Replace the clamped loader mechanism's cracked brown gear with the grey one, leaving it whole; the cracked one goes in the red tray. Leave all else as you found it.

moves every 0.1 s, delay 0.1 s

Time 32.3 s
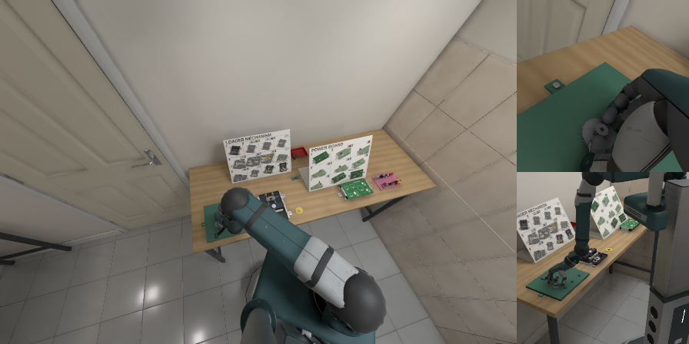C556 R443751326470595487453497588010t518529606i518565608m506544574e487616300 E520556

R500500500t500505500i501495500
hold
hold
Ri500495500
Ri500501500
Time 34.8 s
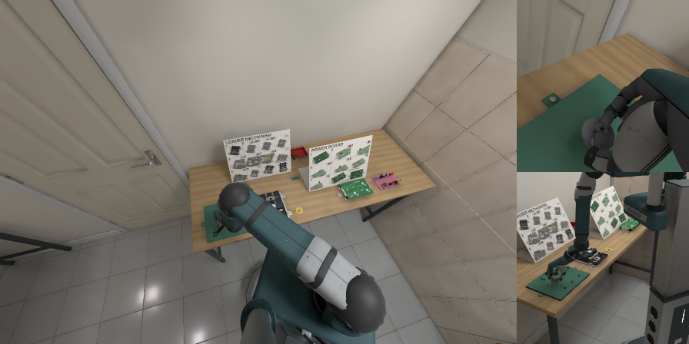C556 R443743327470595488453497588002t518534606i519558608m507545563e487609300 E520556

R535475504500506500500
R547477506500508501500
R553488506500509500500
R555496507500510500500
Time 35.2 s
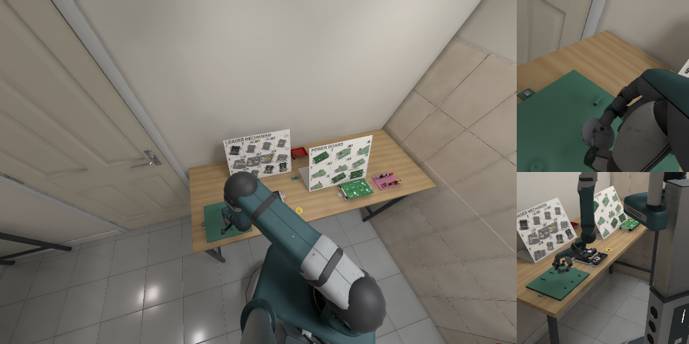C556 R457736328468594490461496592002t518534606i519558608m507545563e491601303 E520556

R556500507500511500500
R557500508500512500500
R558500507500512500500
R557500507500513500500
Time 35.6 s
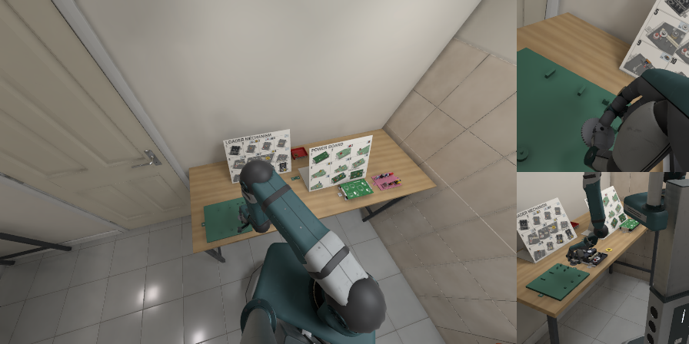C556 R480735331467594496477496597002t518534606i519558608m507545563e501600312 E520556

R557501507500514499500
R557501508500514499500
R558501508500515500500
R558500508500516500500
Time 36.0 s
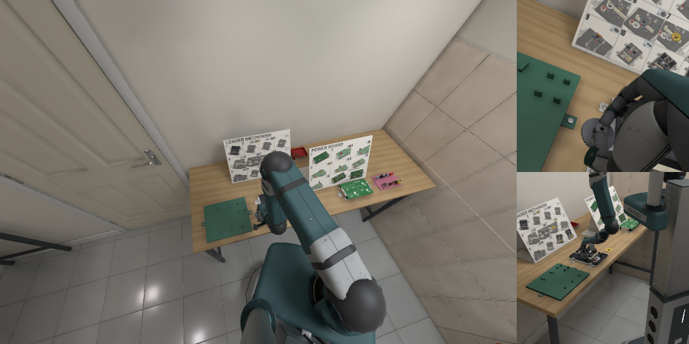C556 R504735334467594502497497600002t518534606i519558608m507545563e515601321 E520556

R556500507500516500500
R549503506500514499500
R540509505500511499500
R525517503500507499500
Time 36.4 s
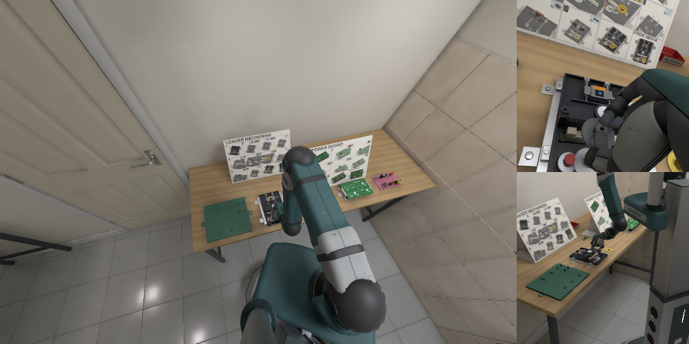C556 R524736337468594509518497598002t518534606i519558608m507545563e532603328 E520556

R512522501
R504516500
hold
hold
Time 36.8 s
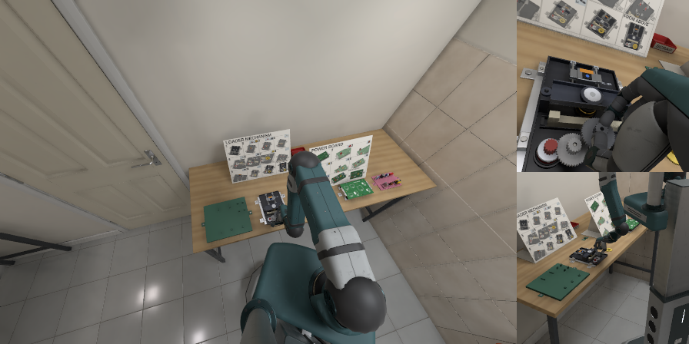C556 R529743337469595510522497597002t518534606i519558608m507545563e538611329 E520556

R501500500
hold
R500501500
R500501500
R500503500
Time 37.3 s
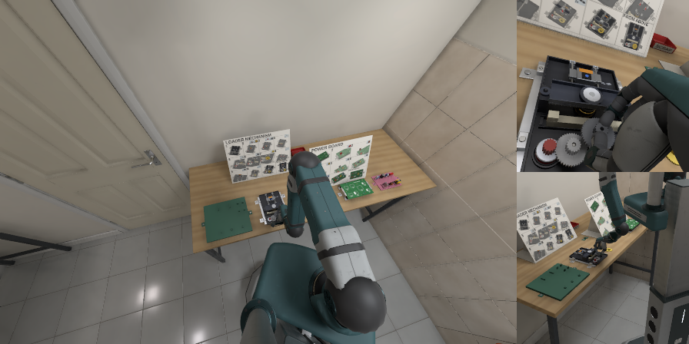C556 R529743337469595510522497597002t518534606i519558608m507545563e538611329 E520556

R500504500
R500504500
R500504500
hold
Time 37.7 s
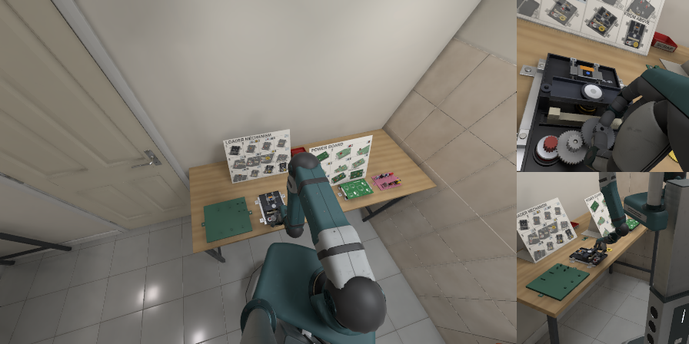C556 R529745337469595510522497597002t518534606i519557608m507545563e538613329 E520556

hold
hold
R500502500
R500504500
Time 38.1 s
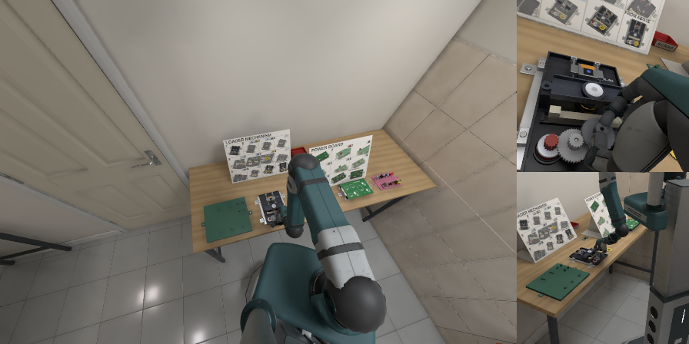C556 R529745337469595510522497597002t518534606i519557608m507545563e538613329 E520556

R500504500
Rt501504498i500496498
Rt500501499i500499499
Rt500499500i500501500
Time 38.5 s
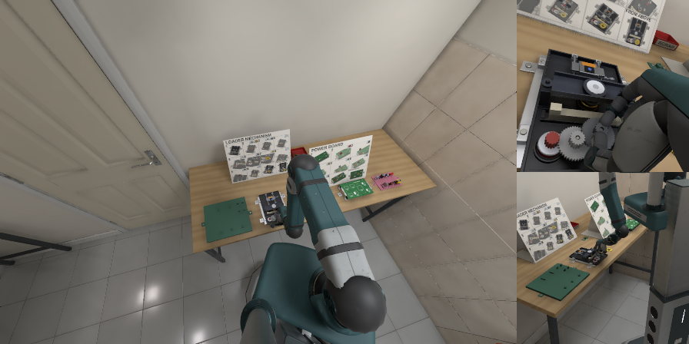C556 R529747337469595510522497597002t518534606i518557608m507545563e538615329 E520556

Rt500496500i500503500
Rt500495501i500504500
hold
Rt500499500i500503500m500499503
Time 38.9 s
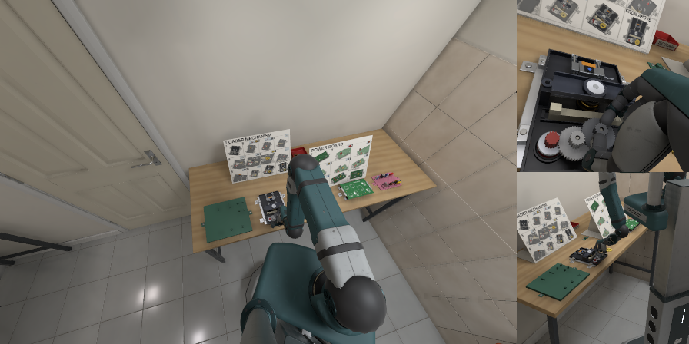C556 R529747337469595510522497597006t518531606i518560608m507545563e538615329 E520556

Rm500499505
Rm500499506
Ri499501500m500500506
hold
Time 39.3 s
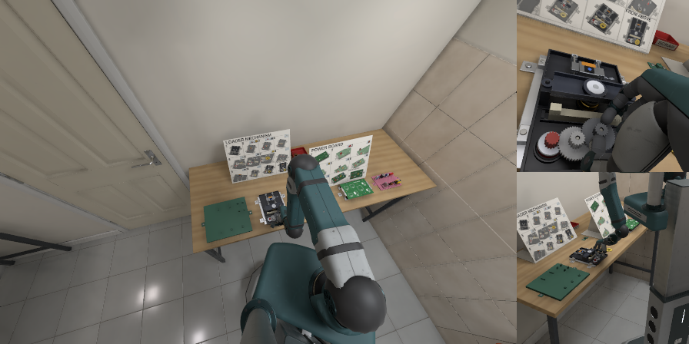C556 R529747337469595510522497597008t518530606i518563608m507544568e538615329 E520556

hold
R506483502500501499500t500499500i500501500m500500502
R514468504500501497500t500497500i500503500
R527470507499500493500m500500502
